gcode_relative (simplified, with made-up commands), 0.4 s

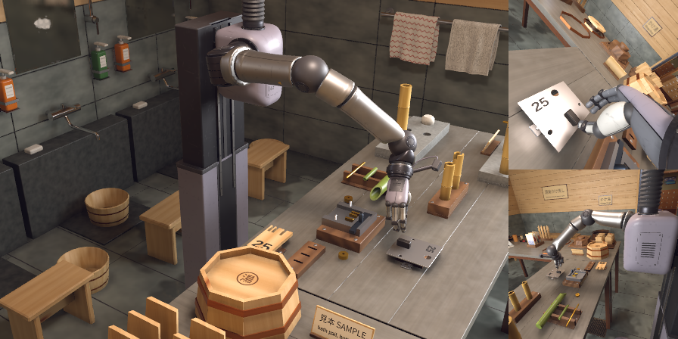R 612 -178 84, 15 1 -99, 15 -99 1, 23, tips 13 21 104, 20 58 105, 5 57 105, -8 34 55. Base. Camera 1026 -1450 874, -50 74 -44, 83 56 0

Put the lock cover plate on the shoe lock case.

G91 G1 X8.0 Y-0.8 Z-8.5 A0.0 B-0.6 C-4.6 S23.1
